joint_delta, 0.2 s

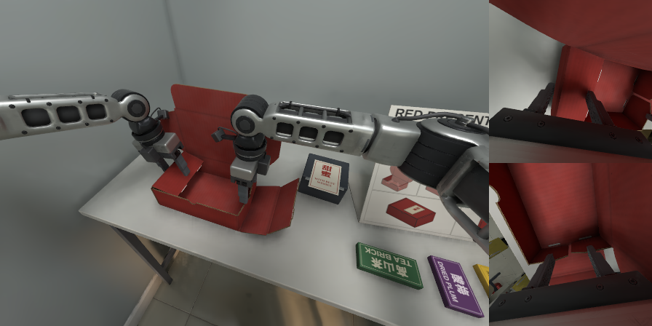R joints 80 12 -87 87 80 -90 2, 436 10 81, 0 1 -100, 96 -29 0, 62. L joints 93 48 -107 89 101 -65 21, 499 222 74, 5 -21 -98, -29 -94 19, 61. Torso joints 369. Base. Head 3 43. Camera 121 4 467, 73 4 -69, 5 -100 0

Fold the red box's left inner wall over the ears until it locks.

R495500494497494505498498 L513515454604320565651485 B500500500
